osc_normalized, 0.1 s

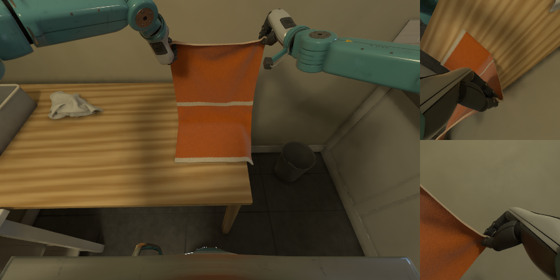R 703 -166 379, 68 15 -72, 70 16 70, 0, tips 16 38 125, 22 50 125, 3 46 125. L 699 128 359, 95 -11 -29, 30 14 94, 0, tips 14 -38 125, 22 -47 125, 3 -50 125. Base. Head 0 54. Camera 115 0 658, 58 0 -81, 0 -100 0

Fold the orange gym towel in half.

[0.064, 0.000, -0.060, -0.006, -0.020, 0.000, 1.00, 0.000, 0.000, 0.000, 0.000, 0.000, 0.000, 0.000, 0.000, 0.000, 0.062, 0.000, -0.060, 0.000, -0.030, 0.000, 1.00, 0.000, 0.000, 0.000, 0.000, 0.000, 0.000, 0.000, 0.000, 0.000, 0.000, 0.000, 0.000, 0.000, 0.000]
